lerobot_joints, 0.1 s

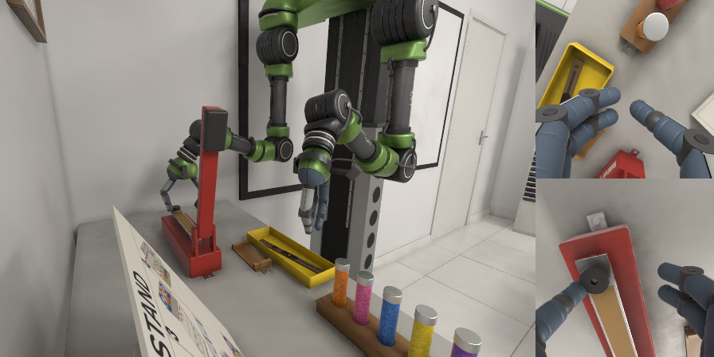R joints -2 -8 117 -13 -71 -159, 468 -227 897, 0 0 -100, -95 31 0, 66, tips 0 -44 145, 12 38 146, -12 39 147. L joints -4 -13 133 -16 -83 -159, 415 227 966, 0 0 -100, 94 34 0, 9, tips 0 13 145, 12 -12 146, -12 -13 146. Torso joints 683. Base. Camera 821 523 1176, -67 -71 -23, -73 69 2
{"right_j1.pos": -2.3, "right_j2.pos": -8.4, "right_j3.pos": 117.0, "right_j4.pos": -13.4, "right_j5.pos": -70.9, "right_j6.pos": -159.5, "right_grip.pos": 52, "right_thumb_x.pos": 0.0, "right_thumb_y.pos": -44.4, "right_thumb_z.pos": 145.2, "right_index_x.pos": 11.5, "right_index_y.pos": 38.4, "right_index_z.pos": 146.4, "right_middle_x.pos": -11.5, "right_middle_y.pos": 38.7, "right_middle_z.pos": 146.6, "left_j1.pos": -4.5, "left_j2.pos": -13.0, "left_j3.pos": 133.4, "left_j4.pos": -15.7, "left_j5.pos": -83.1, "left_j6.pos": -158.8, "left_grip.pos": 7, "left_thumb_x.pos": 0.0, "left_thumb_y.pos": 13.5, "left_thumb_z.pos": 145.0, "left_index_x.pos": 11.5, "left_index_y.pos": -12.4, "left_index_z.pos": 146.1, "left_middle_x.pos": -11.5, "left_middle_y.pos": -12.9, "left_middle_z.pos": 146.5, "t1.pos": 682.6, "forward.pos": 0.0, "left.pos": 0.0, "turn_left.pos": 0.0}

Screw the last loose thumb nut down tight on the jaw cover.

{"right_j1.pos": 0.7, "right_j2.pos": -9.1, "right_j3.pos": 117.6, "right_j4.pos": -12.2, "right_j5.pos": -70.6, "right_j6.pos": -161.8, "right_grip.pos": 49, "right_thumb_x.pos": 0.0, "right_thumb_y.pos": -39.8, "right_thumb_z.pos": 145.0, "right_index_x.pos": 11.5, "right_index_y.pos": 38.4, "right_index_z.pos": 146.4, "right_middle_x.pos": -11.5, "right_middle_y.pos": 38.3, "right_middle_z.pos": 146.6, "left_j1.pos": -4.5, "left_j2.pos": -13.2, "left_j3.pos": 133.5, "left_j4.pos": -15.7, "left_j5.pos": -83.1, "left_j6.pos": -158.8, "left_grip.pos": 7, "left_thumb_x.pos": 0.0, "left_thumb_y.pos": 13.7, "left_thumb_z.pos": 145.1, "left_index_x.pos": 11.5, "left_index_y.pos": -12.7, "left_index_z.pos": 146.2, "left_middle_x.pos": -11.5, "left_middle_y.pos": -13.2, "left_middle_z.pos": 146.0, "t1.pos": 682.7, "forward.pos": 0.0, "left.pos": -0.2, "turn_left.pos": -0.1}
